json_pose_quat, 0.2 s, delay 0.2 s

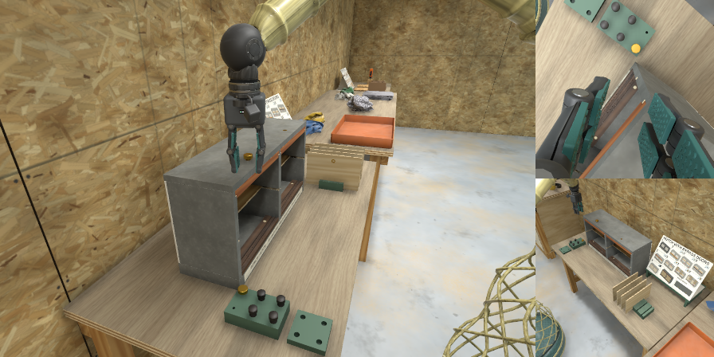R 851 44 387, 1 -2 -100, 99 12 1, 40. Base. Camera 700 654 632, 15 -90 -42, -99 -16 -1
{"arm": {"position": [0.851, 0.044, 0.387], "rotation": [0.010, 0.665, 0.747, -0.002], "gripper": 0.040}, "base": [0.000, 0.000, 0.000]}

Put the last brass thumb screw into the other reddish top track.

{"arm": {"position": [0.841, 0.092, 0.338], "rotation": [0.010, 0.542, 0.841, -0.003]}}
